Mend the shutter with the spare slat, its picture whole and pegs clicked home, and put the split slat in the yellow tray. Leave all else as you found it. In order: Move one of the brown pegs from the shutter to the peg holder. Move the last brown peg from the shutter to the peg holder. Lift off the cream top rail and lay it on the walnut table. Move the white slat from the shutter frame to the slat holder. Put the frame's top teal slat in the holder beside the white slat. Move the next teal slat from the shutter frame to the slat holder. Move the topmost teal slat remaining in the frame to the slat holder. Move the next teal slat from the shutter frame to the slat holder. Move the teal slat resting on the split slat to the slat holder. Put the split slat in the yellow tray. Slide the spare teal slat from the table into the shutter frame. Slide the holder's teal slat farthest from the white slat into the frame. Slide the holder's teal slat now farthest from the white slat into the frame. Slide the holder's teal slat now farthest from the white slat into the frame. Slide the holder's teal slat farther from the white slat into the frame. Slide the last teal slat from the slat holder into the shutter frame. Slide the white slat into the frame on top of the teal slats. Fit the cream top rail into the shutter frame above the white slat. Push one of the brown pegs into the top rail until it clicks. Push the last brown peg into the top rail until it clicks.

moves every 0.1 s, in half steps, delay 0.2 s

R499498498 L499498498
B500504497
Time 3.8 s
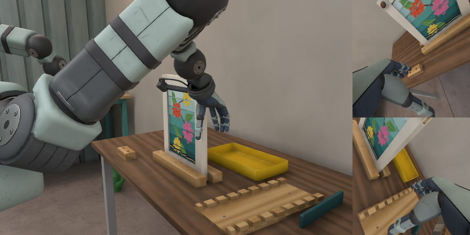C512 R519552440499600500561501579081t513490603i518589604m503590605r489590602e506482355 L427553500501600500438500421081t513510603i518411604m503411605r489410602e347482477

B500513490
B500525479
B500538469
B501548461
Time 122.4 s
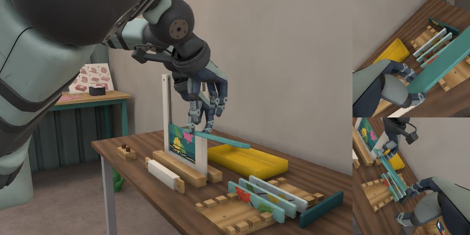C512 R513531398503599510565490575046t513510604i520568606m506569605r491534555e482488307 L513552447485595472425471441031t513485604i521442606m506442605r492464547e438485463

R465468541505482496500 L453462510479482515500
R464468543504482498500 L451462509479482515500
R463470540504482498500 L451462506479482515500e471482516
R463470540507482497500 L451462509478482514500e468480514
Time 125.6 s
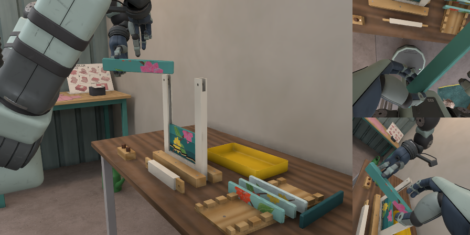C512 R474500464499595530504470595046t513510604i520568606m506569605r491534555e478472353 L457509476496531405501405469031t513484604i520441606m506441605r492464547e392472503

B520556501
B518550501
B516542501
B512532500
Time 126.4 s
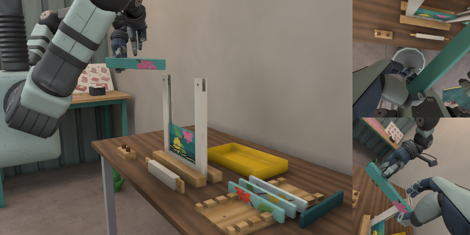C512 R467499504499596530504471595046t513510604i520568606m506569605r491534555e471472394 L450509516496530405501405470031t513484604i520441606m506441605r492464547e384472545

hold
hold
hold
hold
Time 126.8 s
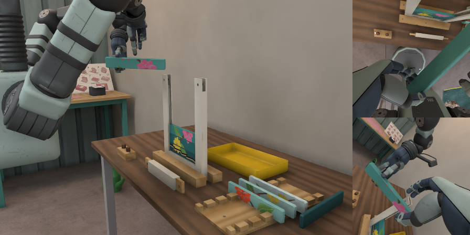C512 R467499502499595530504470595046t513510604i520568606m506569605r491534555e471472394 L450509514496531405501405469031t513484604i520441606m506441605r492464547e384472544

hold
R498500499t500501500i500499500
R495504514499504502500t500505500i500496500m500496500
R490512530496508505500t500506500i500494500m500495500
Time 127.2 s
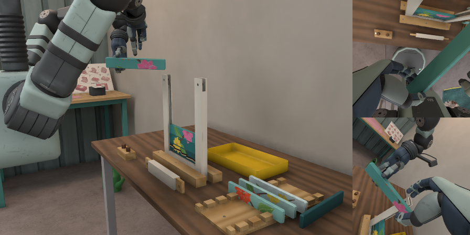C512 R467499502499595530504470595046t513510604i520568606m506569605r491534555e471472394 L450509514496531405501405469031t513484604i520441606m506441605r492464547e384472545

R491526536498508506500m500495500
R494536532499506504500t500504500i500494500m500495500
R495536521t500504500i500494500m500495500
R496530509i500494500m500495500
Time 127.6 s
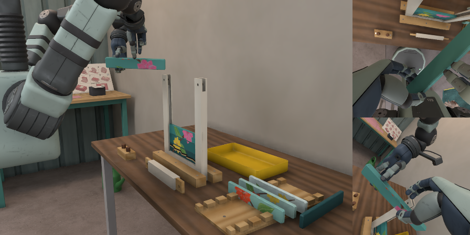C512 R466504509497596528509472596035t513515604i520562606m506564605r491534555e471471400 L450509514496531405501405469031t513484604i520441606m506441605r492464547e384472545

R497516500t500504500i500493500m500495500
R498504499t500504500i500493500m500495500
Rt499504500i499493500m500495500
Rt499504500i499493500m500495500
